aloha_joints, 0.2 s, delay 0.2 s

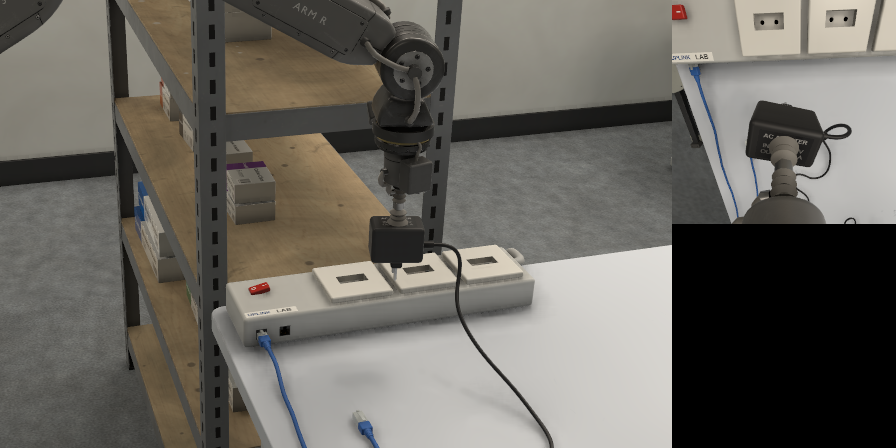R joints -4 51 -15 69 13 61 67, 658 -48 178, 0 0 -100, 98 20 0, 0. Torso joints 491. Camera 193 -1141 751, 30 85 -44, 95 -32 3
[-0.068, 0.887, -0.258, 1.208, 0.228, 1.071, 1.162, 0.00, 0.491]

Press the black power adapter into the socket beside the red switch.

[-0.208, 0.862, -0.372, 1.260, 0.327, 1.076, 1.730, 0.00, 0.491]
